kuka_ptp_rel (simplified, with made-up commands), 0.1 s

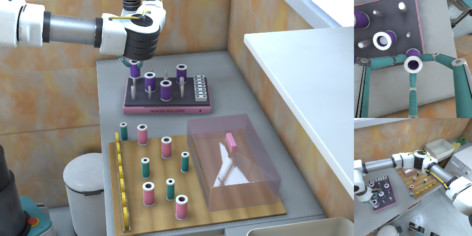R joints 75 41 -74 90 -102 95 133, 548 -147 938, 0 1 -100, -8 100 1, 31, tips 0 -22 199, 19 11 199, -19 11 199. Torso joints 391. Base. Camera -328 -1226 1678, 58 57 -58, 71 -71 0

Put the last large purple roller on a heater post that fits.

PTP_REL {A1 -0.41, A2 0.08, A3 -0.17, A4 -0.01, A5 -0.29, A6 -0.47, A7 -0.07}
GRIP(16.5)
SET_index({index_x -0.3, index_y 1.5, index_z 0.0})
SET_middle({middle_x -0.2, middle_y -1.2, middle_z -0.5})
